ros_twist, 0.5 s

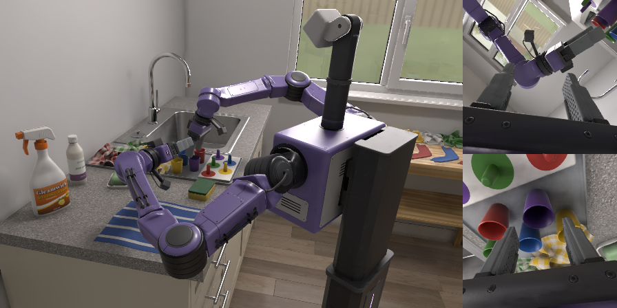R 545 90 999, 27 11 -96, -39 92 0, 60. L 425 245 1100, 20 -98 0, 88 18 -45, 66. Base. Camera -428 911 1555, 63 -66 -41, -71 -70 4

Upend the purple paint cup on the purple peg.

right_twist: {linear: {x: 0.002, y: 0.002, z: -0.061}, angular: {x: 0.02, y: 0.00, z: 0.00}}
right_gripper: {position: 0.060}
left_twist: {linear: {x: 0.000, y: 0.000, z: 0.000}, angular: {x: 0.00, y: 0.00, z: 0.00}}
left_gripper: {position: 0.066}
cmd_vel: {linear: {x: 0.000, y: 0.000}, angular: {z: 0.000}}
